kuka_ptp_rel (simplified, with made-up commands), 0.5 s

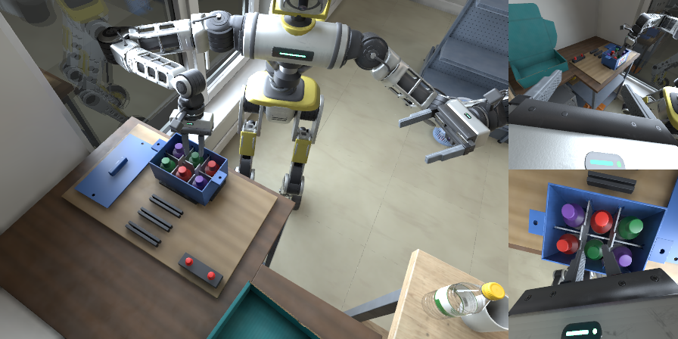R joints 79 73 -75 138 -106 86 62, 364 -247 116, 33 2 -94, 4 -100 0, 31. L joints 23 59 22 106 -55 90 -47, 386 300 321, 32 -89 -32, -95 -28 -17, 110. Torso joints 408. Base. Camera 853 -42 837, -53 -3 -85, -13 99 5

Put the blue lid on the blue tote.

R: PTP_REL {A1 1.91, A2 11.92, A3 2.55, A4 -8.78, A5 6.06, A6 -1.16, A7 -11.38}
R: GRIP(44.5)
L: PTP_REL {A1 0.28, A2 0.15, A3 -0.19, A4 -0.09, A5 0.10, A6 -0.03, A7 0.10}
SET_torso({t1 -1.3})
